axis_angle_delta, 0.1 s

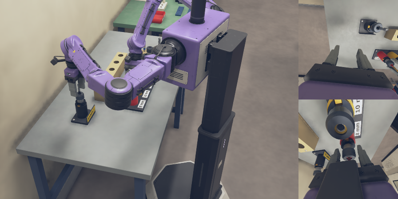R 341 74 134, -13 35 -93, -94 -35 0, 56. L 389 421 273, 0 0 -100, 20 -98 0, 55. Base. Camera -513 1283 1125, 42 -68 -60, -84 -54 1

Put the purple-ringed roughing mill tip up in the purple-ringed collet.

right position: 0.0 0.0 1.7
left position: 0.0 0.0 0.0
base: 0.0 0.0 0.0
